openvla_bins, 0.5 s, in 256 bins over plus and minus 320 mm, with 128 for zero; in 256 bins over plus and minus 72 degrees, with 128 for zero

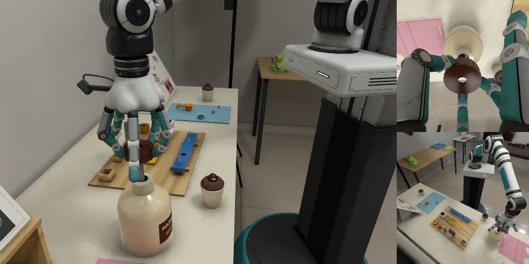R -117 32 579, -1 90 43, 91 -16 37, 51, tips 0 -34 146, 95 -31 143, 19 27 146, -20 27 146, -95 -31 143. Base. Camera 519, 1 -90 -43

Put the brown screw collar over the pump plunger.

128 136 132 127 128 128 59 128 128 128 128 128 128 128 128 128 128 128 128 128 128 128 128 128 128
